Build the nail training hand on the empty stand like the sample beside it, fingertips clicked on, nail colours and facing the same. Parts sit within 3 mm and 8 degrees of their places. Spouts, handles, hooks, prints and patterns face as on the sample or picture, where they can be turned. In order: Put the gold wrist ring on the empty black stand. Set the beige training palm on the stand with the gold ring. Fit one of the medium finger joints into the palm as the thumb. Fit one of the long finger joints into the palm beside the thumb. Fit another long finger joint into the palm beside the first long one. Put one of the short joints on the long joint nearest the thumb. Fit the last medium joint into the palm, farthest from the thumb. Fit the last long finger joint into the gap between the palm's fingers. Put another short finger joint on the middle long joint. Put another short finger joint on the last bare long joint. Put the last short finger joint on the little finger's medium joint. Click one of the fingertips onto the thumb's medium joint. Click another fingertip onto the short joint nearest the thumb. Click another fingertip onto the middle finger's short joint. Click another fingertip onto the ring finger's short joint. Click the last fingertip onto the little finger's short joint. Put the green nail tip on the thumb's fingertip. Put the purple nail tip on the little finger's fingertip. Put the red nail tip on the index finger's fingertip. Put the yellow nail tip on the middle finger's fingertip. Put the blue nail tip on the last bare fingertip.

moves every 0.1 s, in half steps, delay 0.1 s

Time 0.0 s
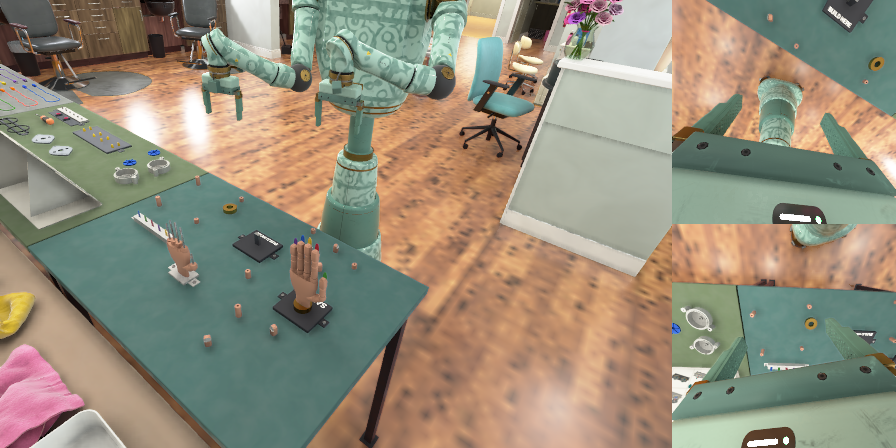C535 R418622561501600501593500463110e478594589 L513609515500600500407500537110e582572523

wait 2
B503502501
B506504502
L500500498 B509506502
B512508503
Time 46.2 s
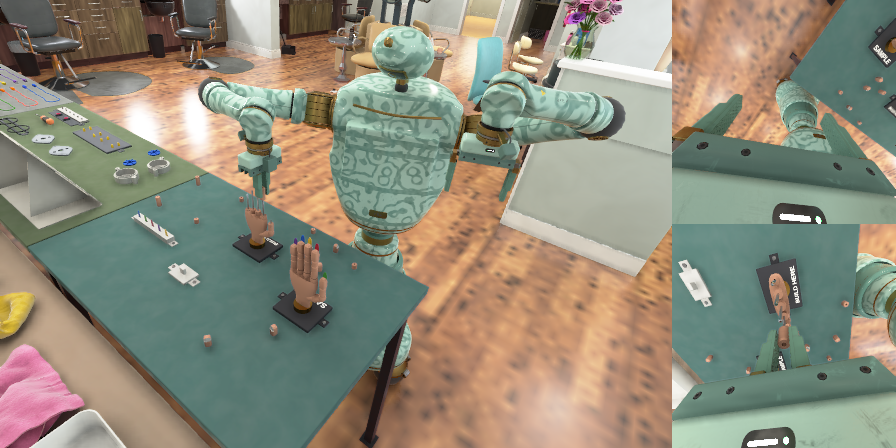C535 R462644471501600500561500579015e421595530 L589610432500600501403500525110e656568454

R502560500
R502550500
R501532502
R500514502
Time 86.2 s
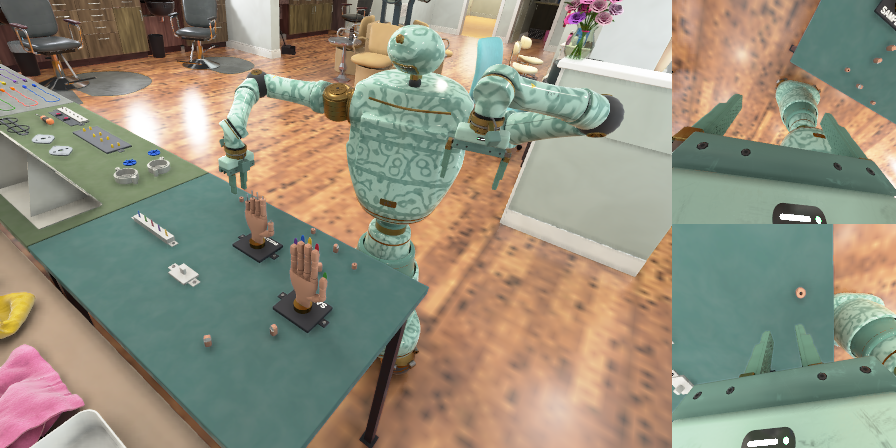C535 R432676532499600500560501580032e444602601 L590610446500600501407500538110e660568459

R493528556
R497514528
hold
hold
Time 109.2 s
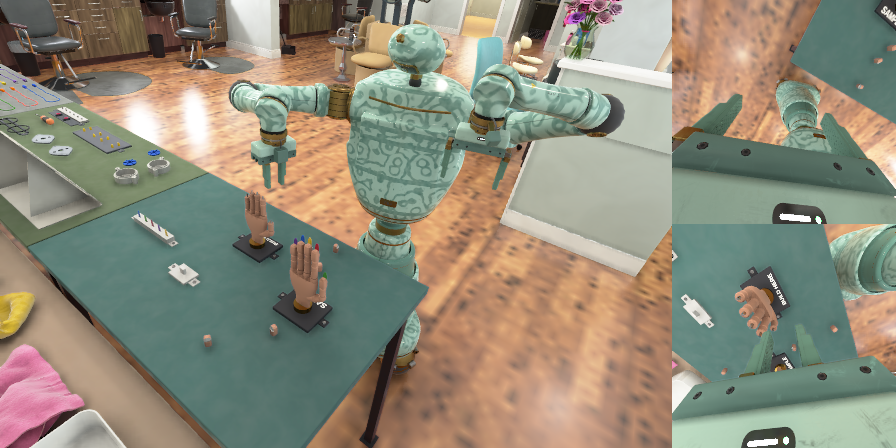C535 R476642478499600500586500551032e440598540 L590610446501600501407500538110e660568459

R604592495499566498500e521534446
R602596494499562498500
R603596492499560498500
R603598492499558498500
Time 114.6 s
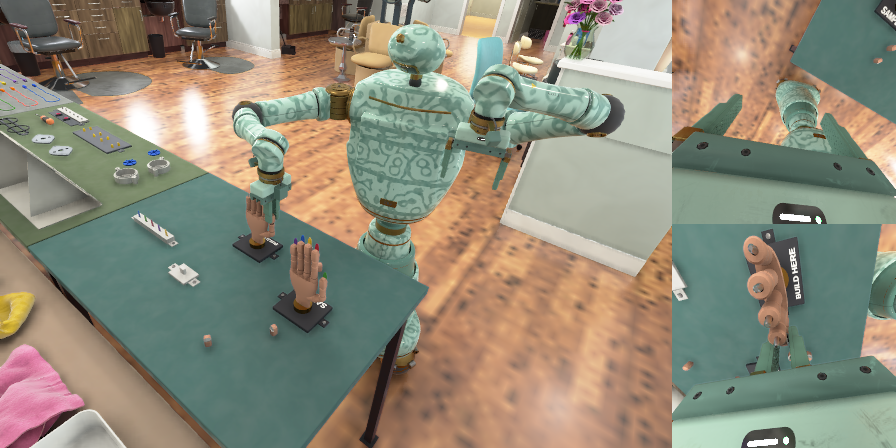C535 R469659466498600502559499581015e444610532 L590610446500600501407500538110e660568459

R502512500
R501516502
R501518502
R500520502
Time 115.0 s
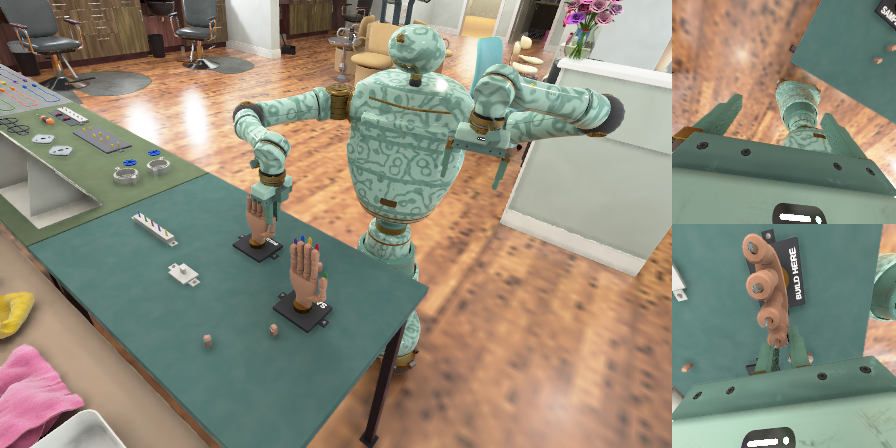C535 R469661466497600502559500581015e444611532 L590610446500600500407500538110e660568459

R500520502
R500522502
R499526504
R499530504
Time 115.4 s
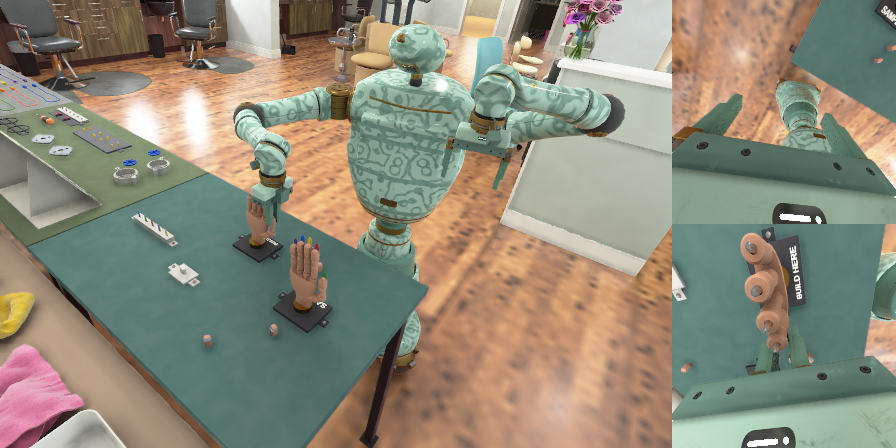C535 R469661466497600501559500581015e444612532 L591610447500600500407500538110e660568459

R499534504
R498502500502500500500
R498500501
hold
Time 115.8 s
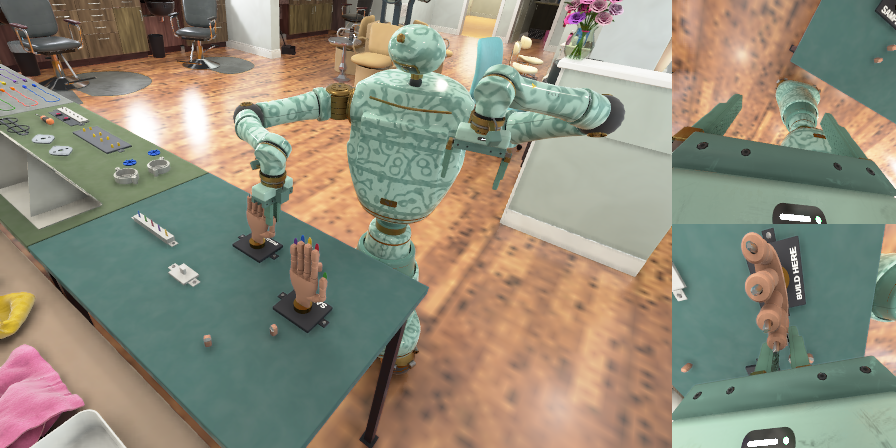C535 R469661466497600502559500581015e444611531 L590610446501600501407500538110e660568459

hold
hold
hold
R499500506498500493500
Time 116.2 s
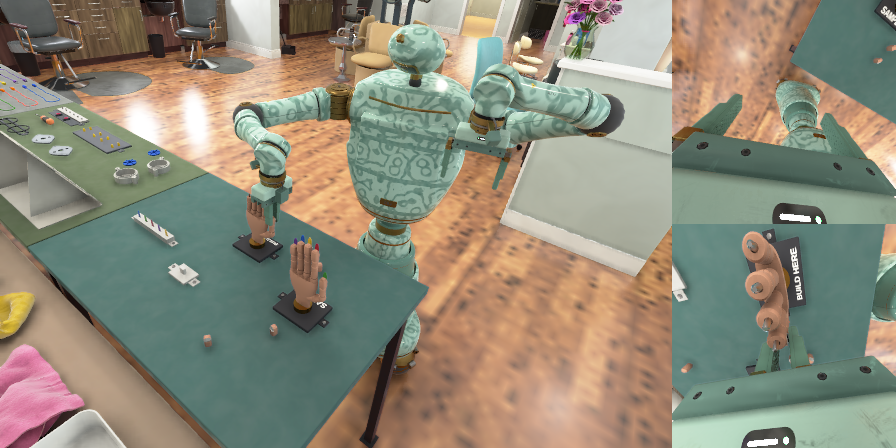C535 R469661466497600502559500581015e444611532 L590610446500600500407500538110e660568459

R494496509494500490514
hold
R497498503499500498500
hold
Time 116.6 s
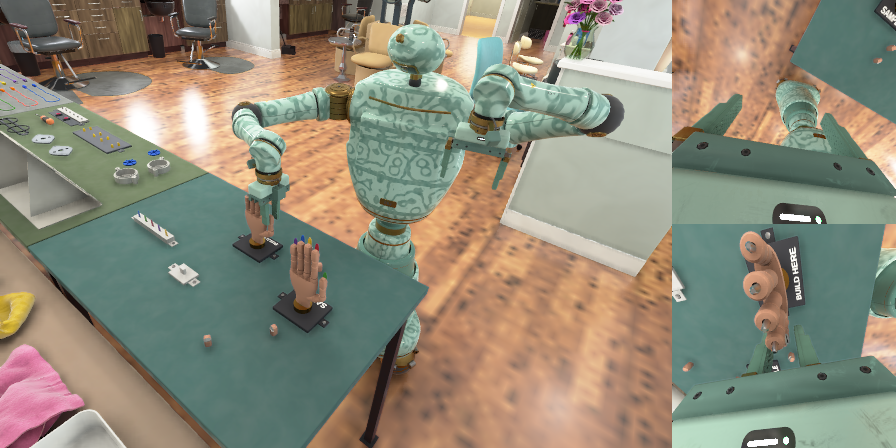C535 R468660467501600499559500581029e442612535 L590610446500600500407500538110e660568459

R502498500
R506490499500494500500
R515482496500482500500
R532488487501454502500
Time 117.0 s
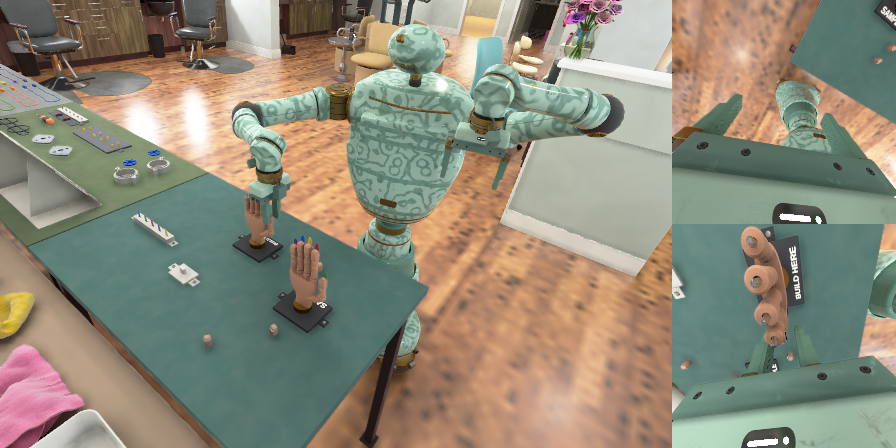C535 R470659466501600499554500584029e443611534 L590610446500600500407500538110e660568459

R546500480502426507503
R555510478502412509500
R557512477500410508500
R556510474498408508500
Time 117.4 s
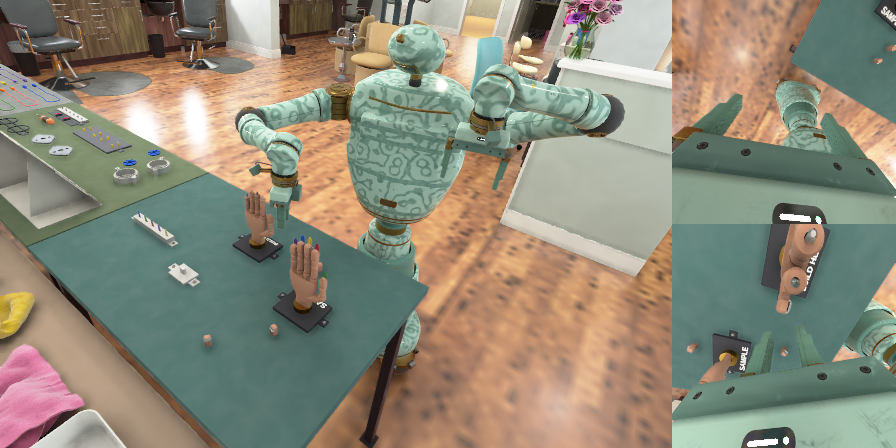C535 R480660462496600500498500600032e448614525 L590610446500600501407500538110e660568459

R552512473498408508500
R545516474496408507500e529540472
R539520475494408507500e529552480
R533524473494408507500e528558488
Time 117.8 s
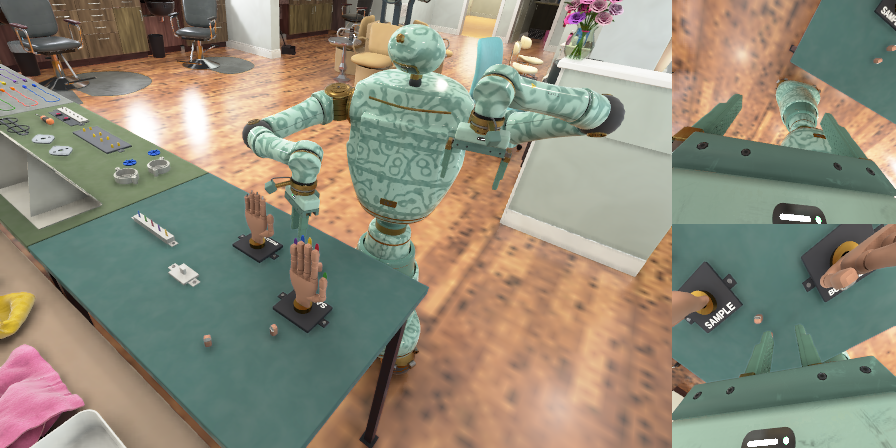C535 R490663456493600494436500577032e454622518 L590610446500600501407500538110e660568459

R527530472493408504500
R523538466491408504500
R517544465491408502500
R510550467491410502500
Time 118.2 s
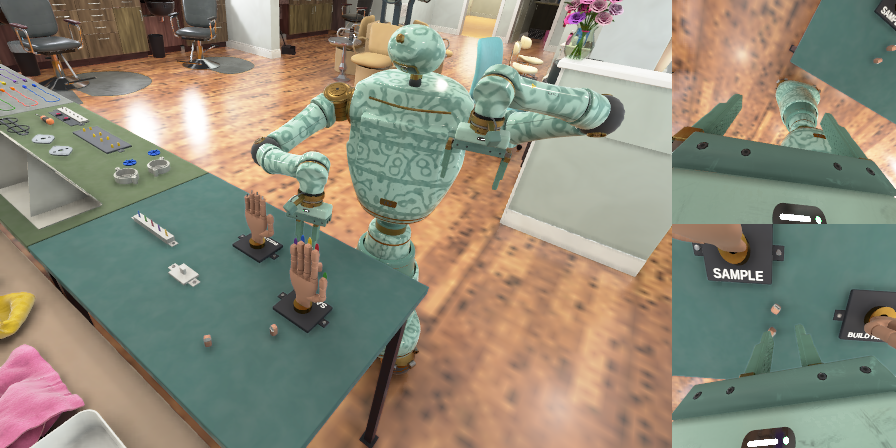C535 R495671449498599485402501520032e461635517 L590610446500600501407500538110e660568459

R503550470490414500500
R499540477492432500500
R497528485494454499500
R498514491496476499500
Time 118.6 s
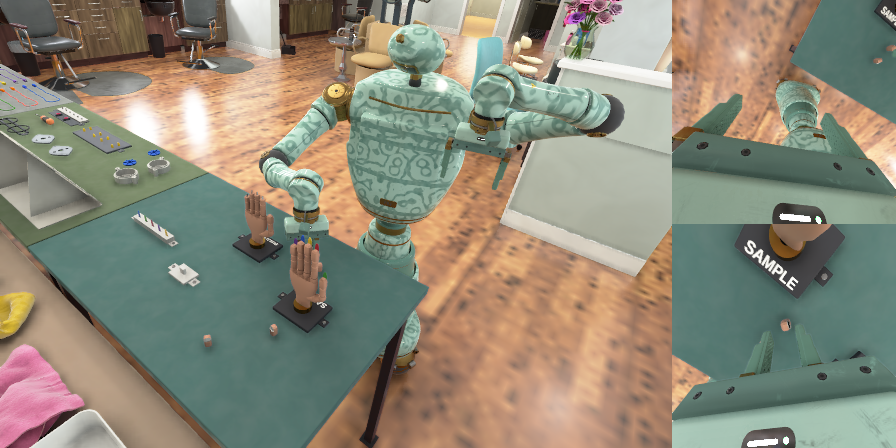C535 R495680444507598481404501471032e465644519 L590610446500600501407500538110e660568459

hold
hold
hold
R501508502
R501520502
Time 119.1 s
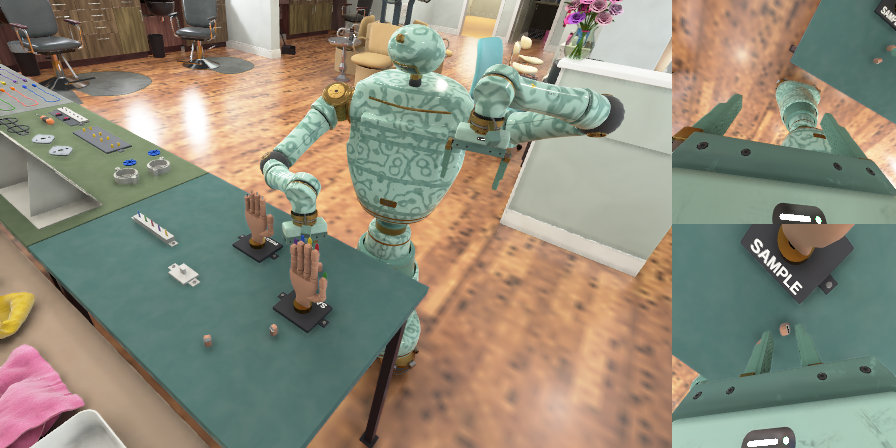C535 R495681444508598481405501467032e465644520 L590610446500600501407500538110e660568459

R501534502500498500500e513522507
R500540502
R500536502
R500526500
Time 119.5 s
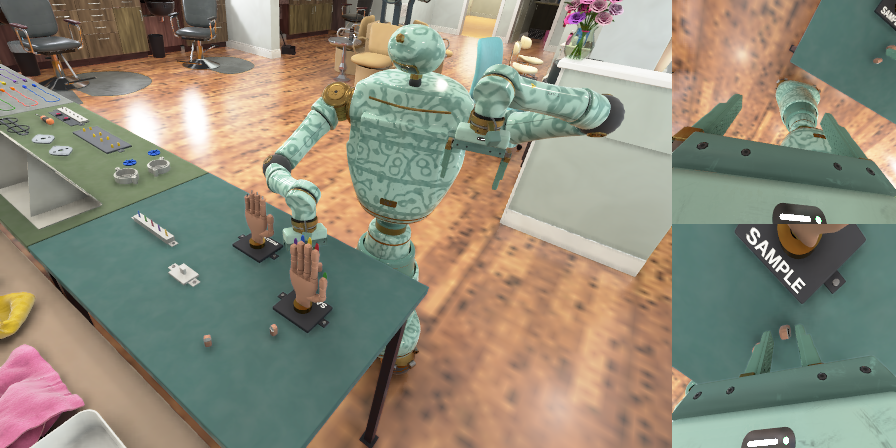C535 R495688444508598481406501466032e467649521 L590610446500600501407500538110e660568459

R502512500
hold
R500500502
hold
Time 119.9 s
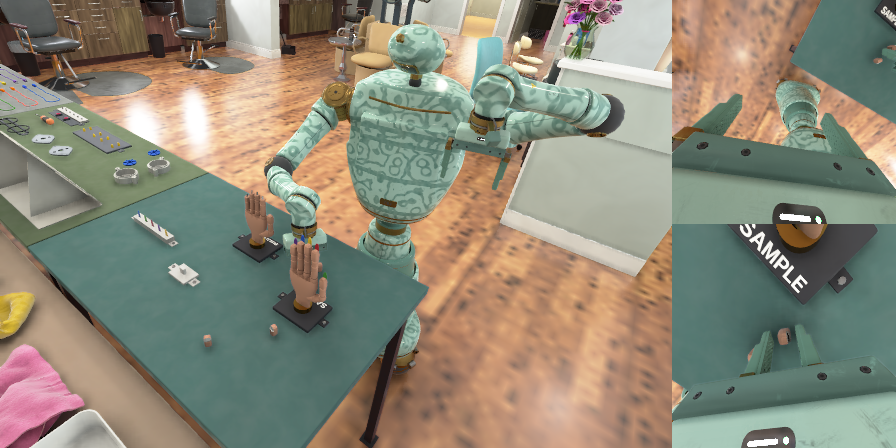C535 R495691444508598481406501466032e468649522 L590610446500600501407500538110e660568459

R500500500500500500468
hold
hold
hold
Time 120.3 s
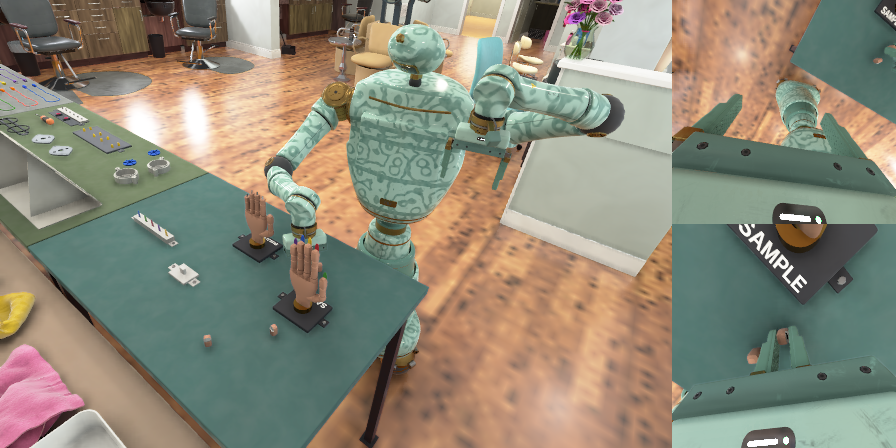C535 R495691444508598481406501466015e468650522 L590610446500600501407500538110e660568459

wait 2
R497482503500502500500
R495462505500508500500
R487448509500534500500
R480442514502562500500
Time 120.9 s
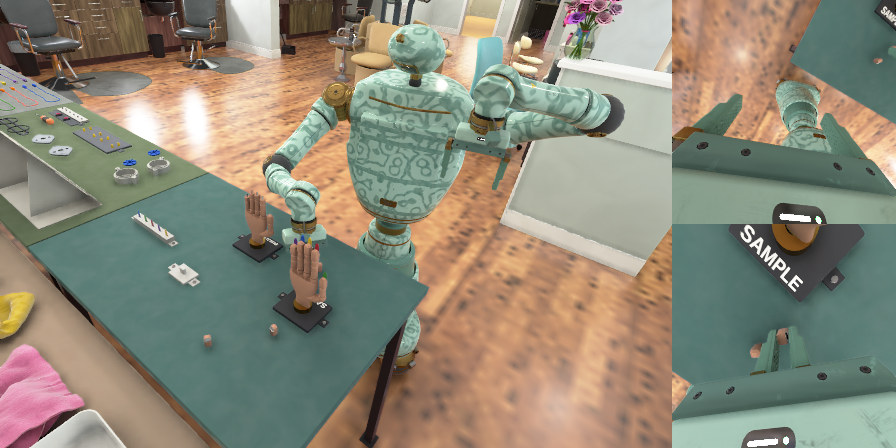C535 R494684445506598480403501477015e465647521 L590610446500600501407500538110e660568459

R475434519502578500500
R470428522502582500500
R470426522500584500500
R470424523500584500500
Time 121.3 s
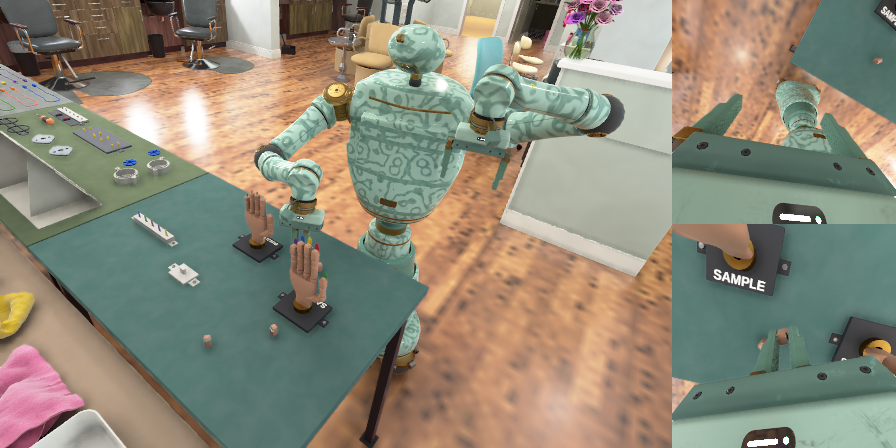C535 R488670449494598480406501534015e459636521 L590610446500600501407500538110e660568459

R470424523502584500500
R471424526502584500500
R471430526502584500500
R471436526502586500500
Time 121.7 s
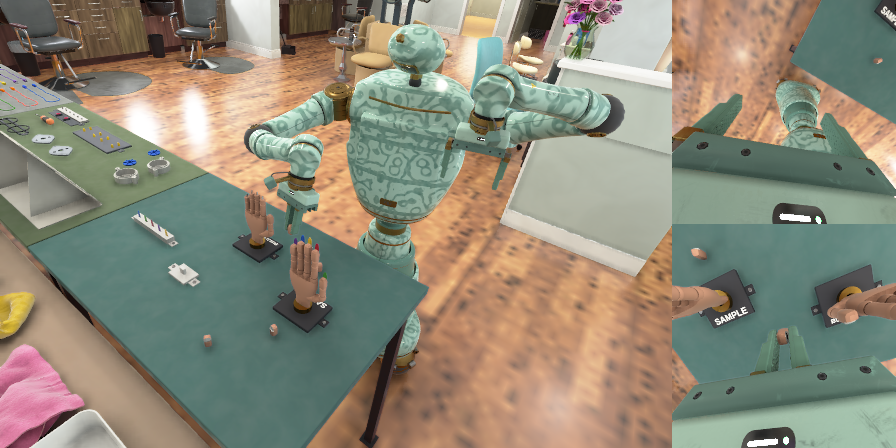C535 R482654454483598488442500582015e453618519 L590610446500600501407500538110e660568459

R473446524500586498500
R471456526500584498500
R460458538500584500500
R447456547502584500500e479436536
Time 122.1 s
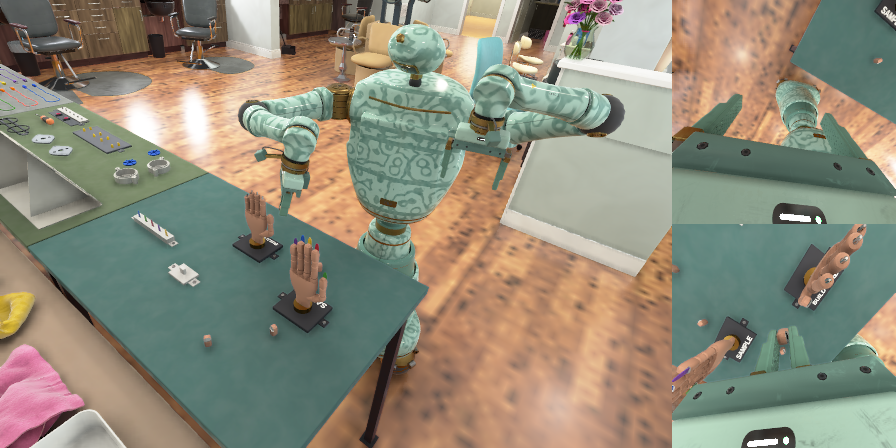C535 R475644460480598500500500600015e450601521 L590610446500600501407500538110e660568459

R442464554502582500500e477452542
R444478552500578500500e479460542
R455490541500560500500e483474537
R473496526500538500500
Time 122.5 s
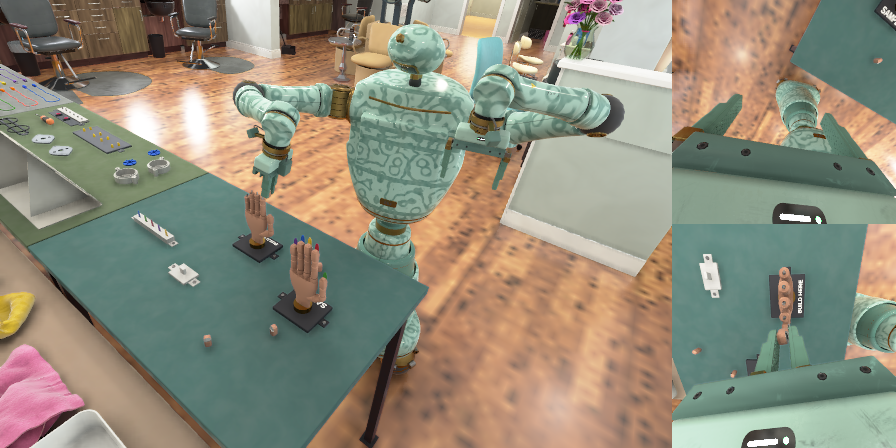C535 R464639470483598510552500586015e445593530 L590610446500600501407500538110e660568459

R486498513502520500500
hold
R500498500500500500500
hold
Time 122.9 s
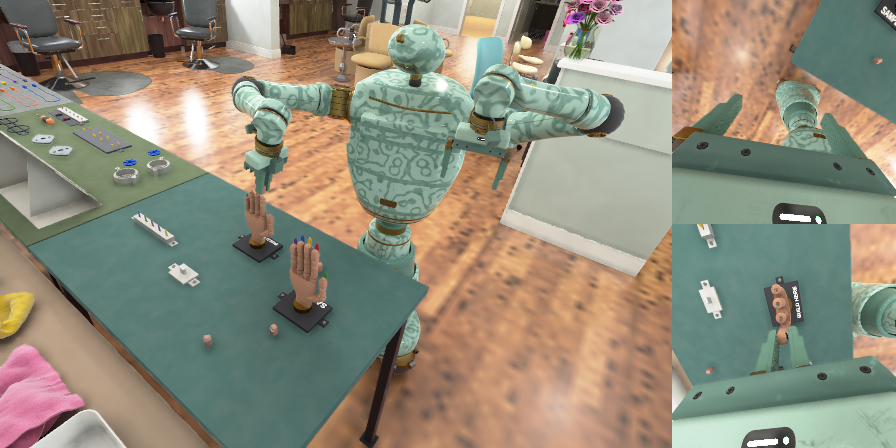C535 R462639471484598512559499581015e445592531 L590610446500600501407500538110e660568459

hold
R500504500501502502500
R500508500
R500510500501502502500
R500510500
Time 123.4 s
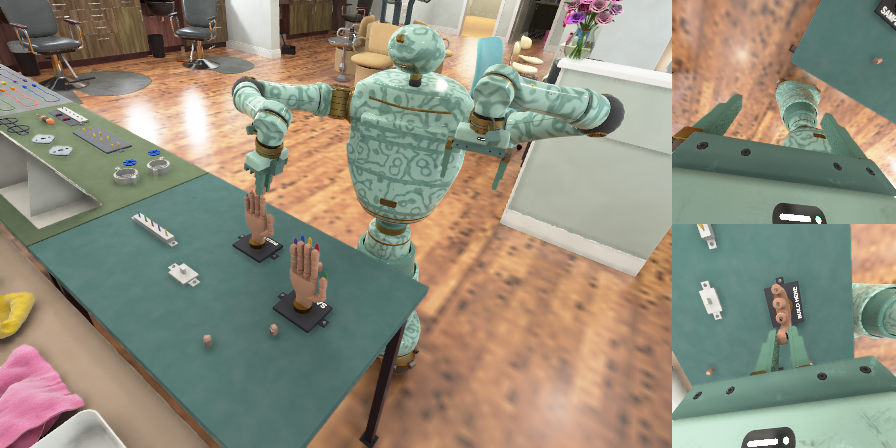C535 R462640471483598513560499580015e445592531 L590610446500600501407500538110e660568459

R500510500
R500508500
R500510502
R500512502
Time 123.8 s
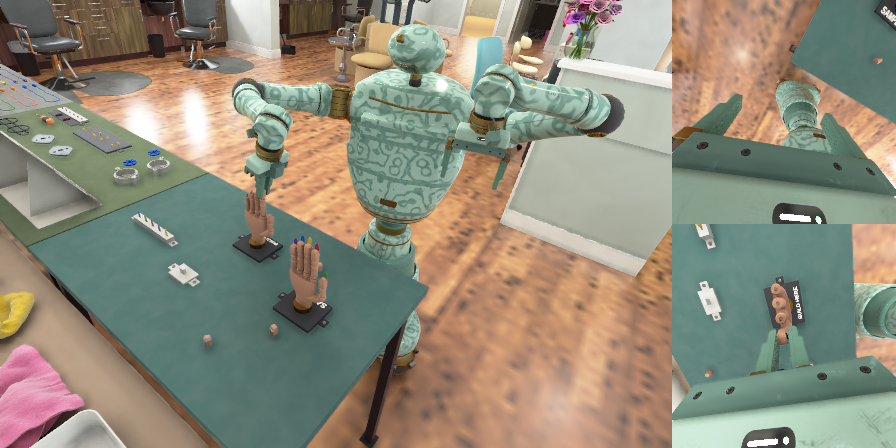C535 R462642471482598514560500580015e445593530 L590610446500600501407500538110e660568459

R500516502
R499518504
R499520504
R498520501
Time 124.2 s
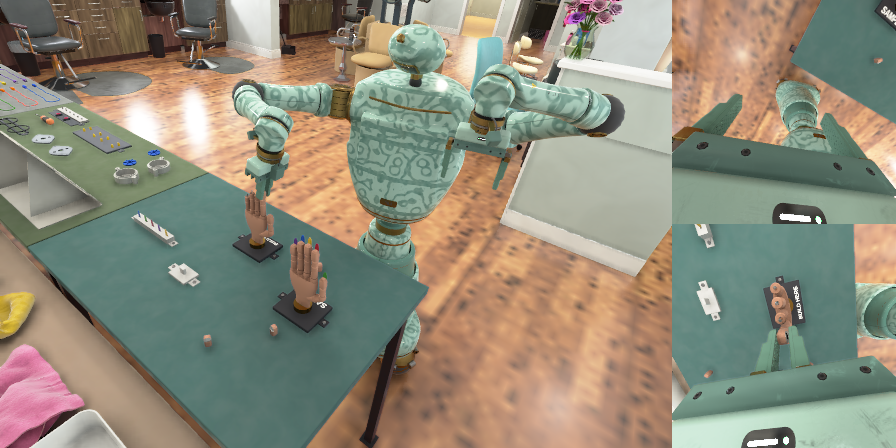C535 R463643471482598513560500580015e445594530 L590610446500600501407500538110e660568459

R498522501
R497526503
R497530503
R496502499500500500500
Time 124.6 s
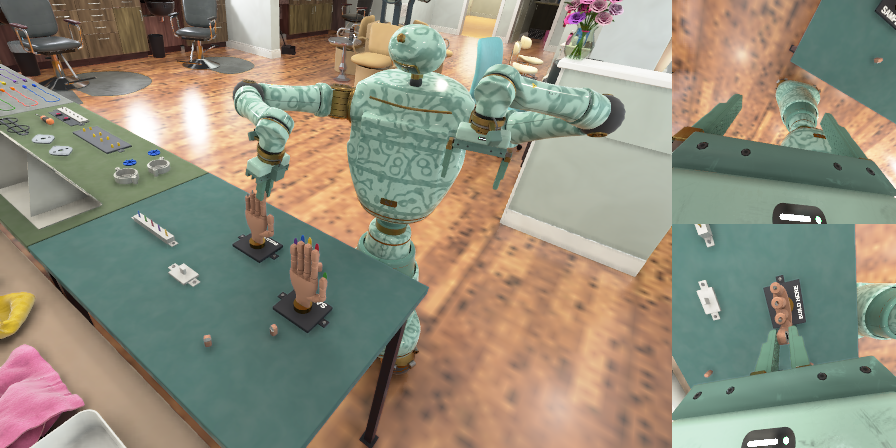C535 R463643471482597513560501580015e445594530 L591610447500600500407500538110e660568459

R496502501
R496502501500500498500
hold
hold
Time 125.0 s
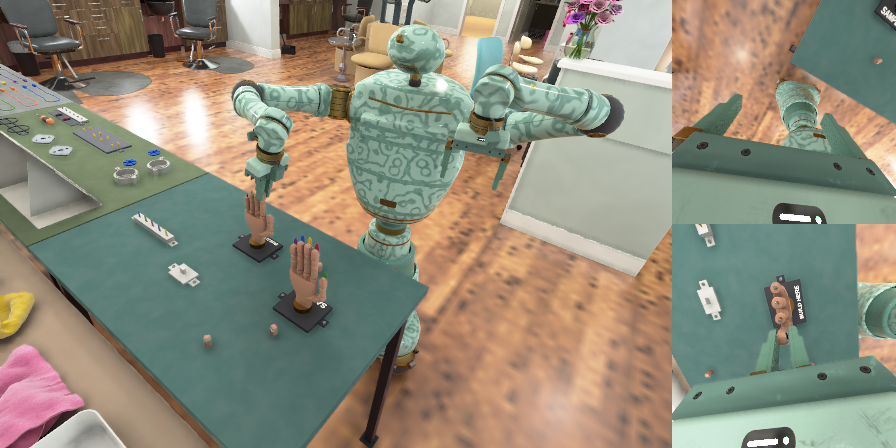C535 R462643471482598513560500580015e445594530 L590610446500600501407500538110e660568459

hold
R500500500
hold
hold
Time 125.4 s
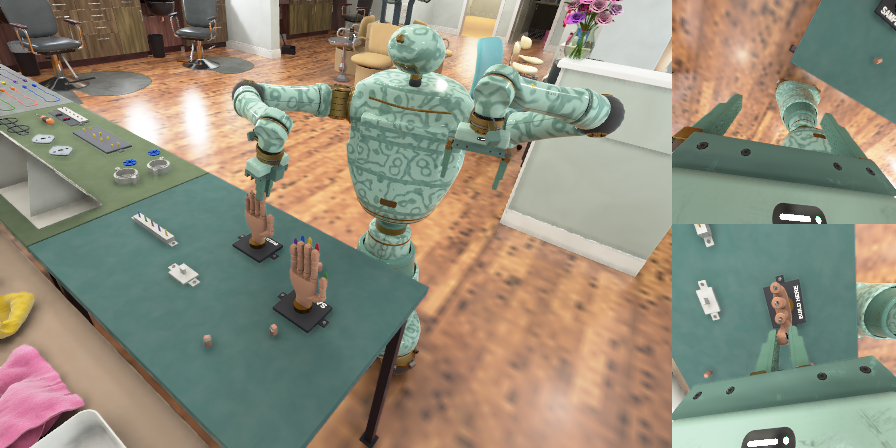C535 R462643471482598513560500580015e445594530 L590610446500600501407500538110e660568459

hold
hold
R500500502500500500514
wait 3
R502496499500498500500
R509494498500494500500
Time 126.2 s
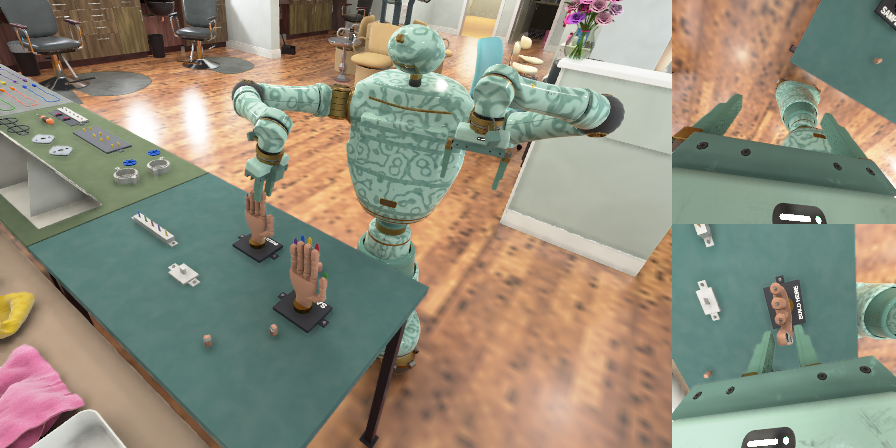C535 R462644471482598513560500580029e445594530 L590610446500600501407500538110e660568459

R527508490499484498500
R557540477496466493500
R576568465495452488503
R588580462495444486500
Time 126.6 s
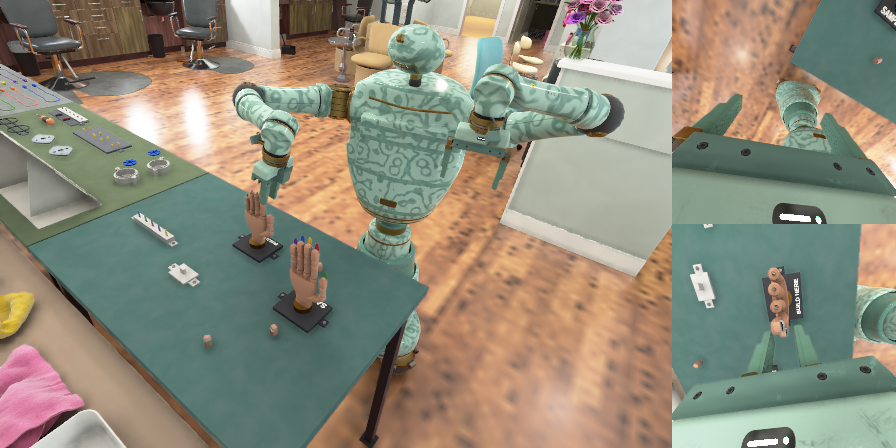C535 R470649467484598509545500589029e447601525 L590610446500600500407500538110e660568459

R590582460496442485500
R592584461496442485500
R590582462497444485500
R587580464499444485500
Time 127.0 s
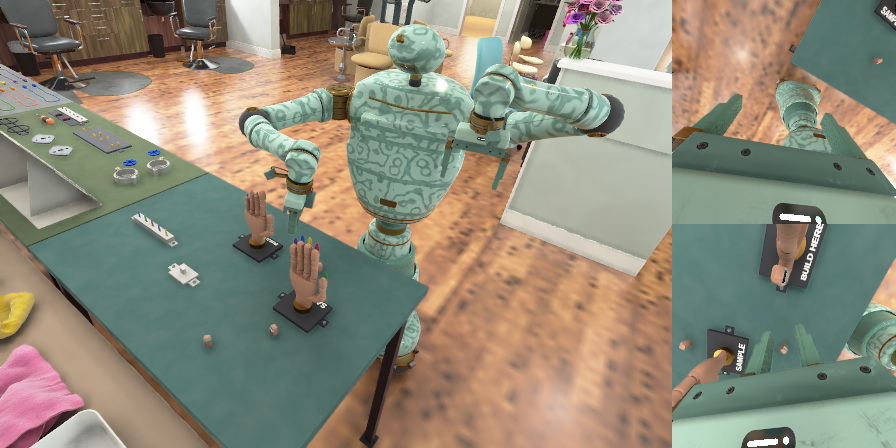C535 R489666459492600501505499600032e454617517 L590610446500600500407500538110e660568459

R577570469499452487500
R557552479498464491500
R534530488499478496500
R514512495
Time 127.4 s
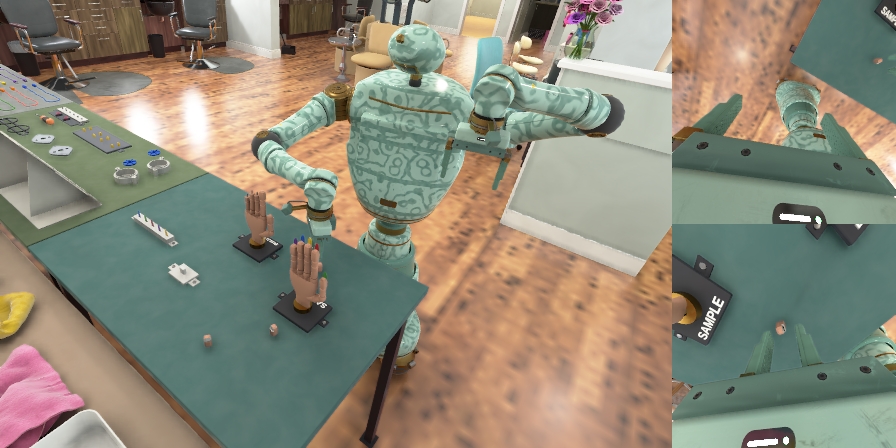C535 R503679453500600501474499597032e462627512 L590610446500600501407500538110e660568459

hold
hold
R502510500e503516505
R502522500500498498500
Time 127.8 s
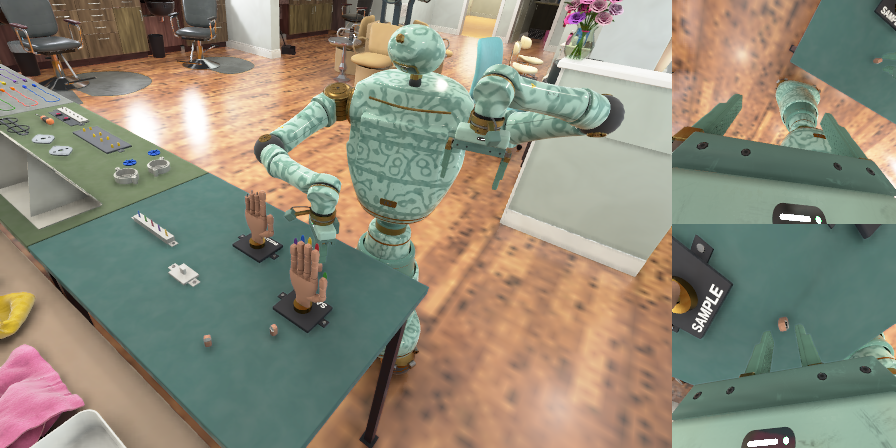C535 R504680453500600500473500596032e463628512 L590610446500600501407500538110e660568459

R502534500
R500540500
R500538502
R500528502
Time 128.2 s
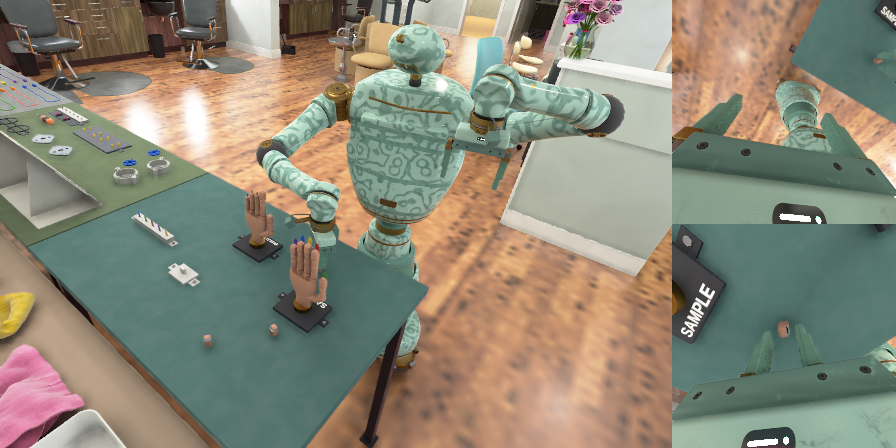C535 R504688453501600501472499596032e464634513 L590610446500600501407500538110e660568459

R500514500
hold
hold
R500498502498500500468
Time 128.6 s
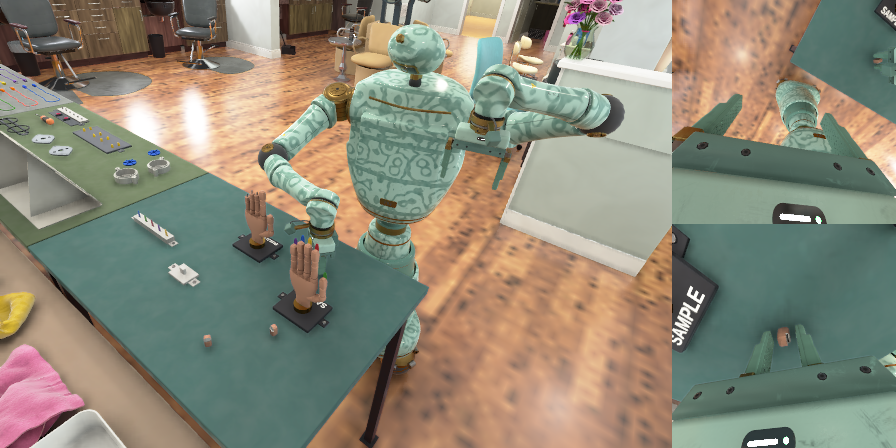C535 R504691453501600501472499596032e465635513 L590610446500600501407500538110e660568459

hold
R500500500
hold
hold
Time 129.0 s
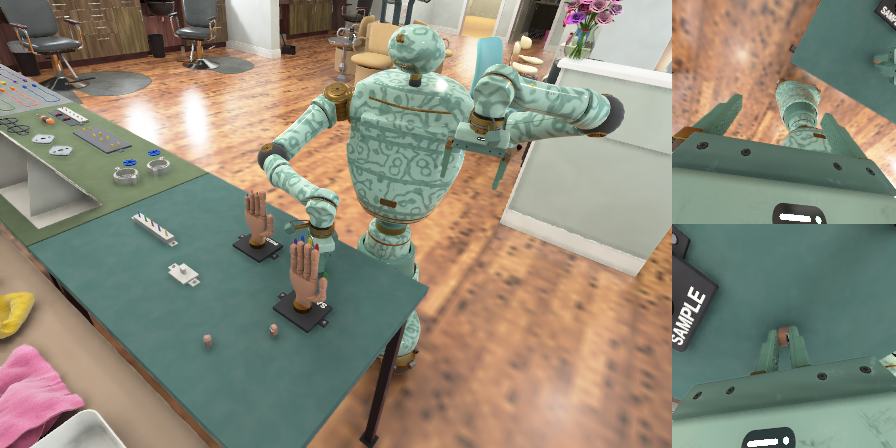C535 R504690453501600500472500596015e465635513 L590610446500600501407500538110e660568459

hold
R497480503500502500500
R490458506500506500500
R470426515500518500500
R451404523502530500500
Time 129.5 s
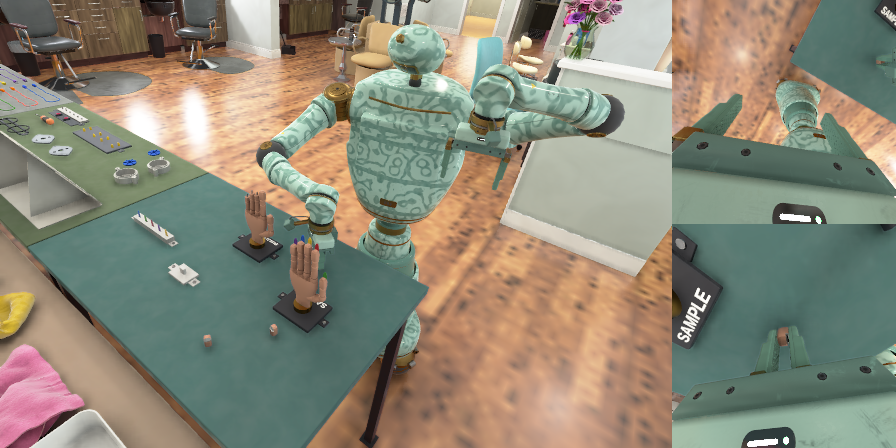C535 R503685453501600500475500597015e461630514 L590610446500600501407500538110e660568459

R440390529502536500500
R439386530502538500500
R439384530502538500500
R439384530502540500500
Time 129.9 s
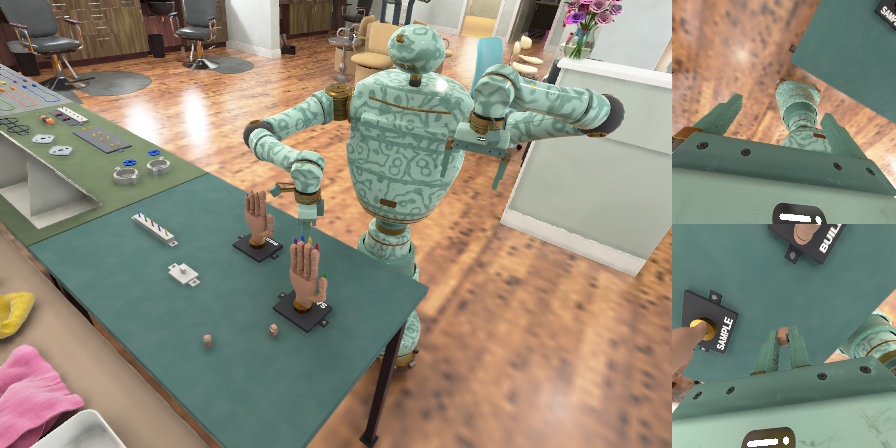C535 R490662459500600499501501600015e450613521 L590610446500600501407500538110e660568459

R437386532502542500500
R432390533502544500500
R421400538500540498500
R411418542500538498500
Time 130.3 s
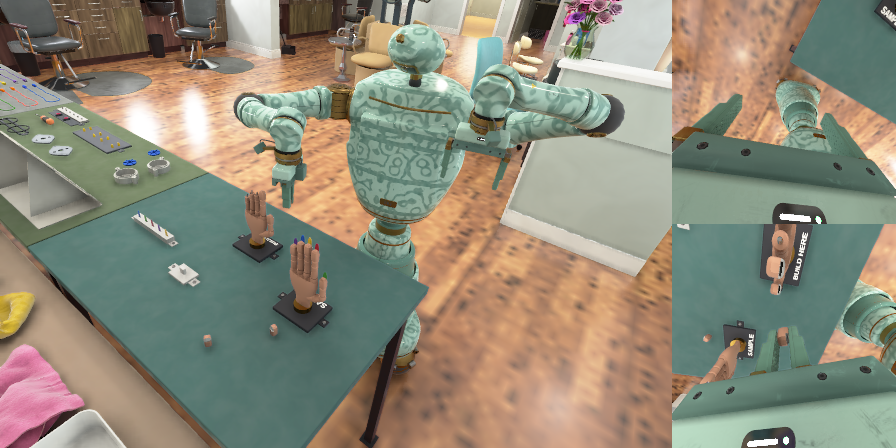C535 R477639465500600500530500595015e444597531 L590610446500600501407500538110e660568459

R409458544502540500500
R416502539502540500500
R449532525500532500500
R481542510500520500500
